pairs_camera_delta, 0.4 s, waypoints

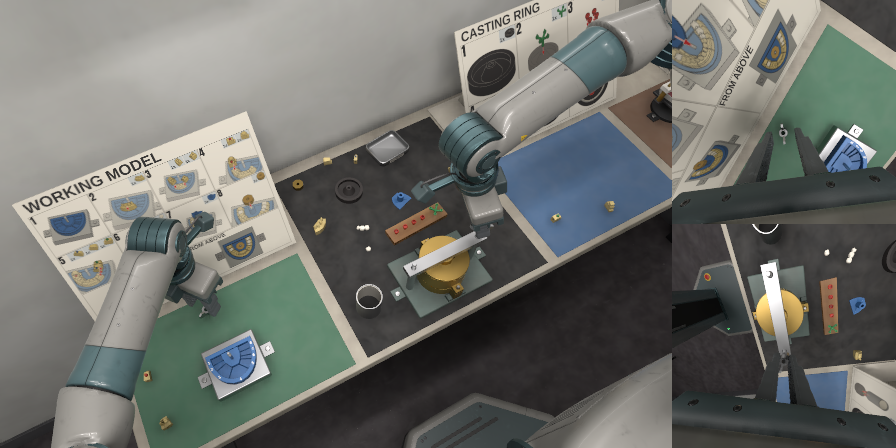R 264 4 929, 29 44 85, -16 -85 50, 15. L -256 154 980, 4 49 87, 91 34 -23, 40. Base. Camera 1810, -4 -50 -87

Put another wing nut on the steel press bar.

R: position x=+0 y=+2 z=+4 grip=-15 | L: position x=+0 y=+4 z=+8 | base forward=+0 left=+0 turn_left=+0.0
